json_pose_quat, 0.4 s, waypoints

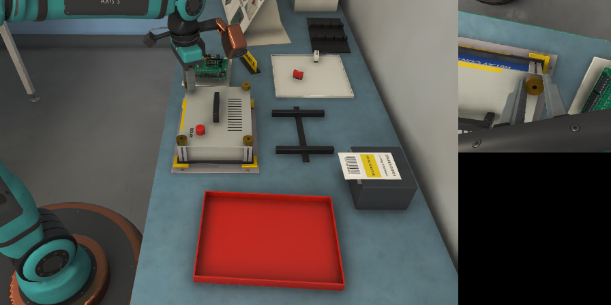R 381 374 77, 0 0 -100, -49 87 0, 23. Camera 582 -466 671, -8 70 -70, 99 11 0
{"arm": {"position": [0.381, 0.374, 0.077], "rotation": [0.001, 0.256, -0.967, 0.000], "gripper": 0.023}}

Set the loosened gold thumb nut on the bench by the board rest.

{"arm": {"position": [0.381, 0.374, 0.081], "rotation": [0.001, 0.707, -0.707, 0.002], "gripper": 0.000}}
